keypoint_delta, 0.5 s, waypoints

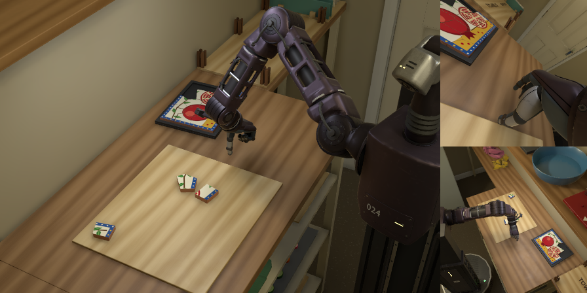R 57 1080 1431, 0 100 0, 63 0 77, 40, tips 13 3 104, 12 75 105, 6 36 62, -8 34 55, -18 33 50. Base. Camera 1138, 0 60 80, 100 -1 0

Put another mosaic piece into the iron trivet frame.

R500500500502500503497500496t499501500i500500500m500500500r500500499l500500500 B624535500
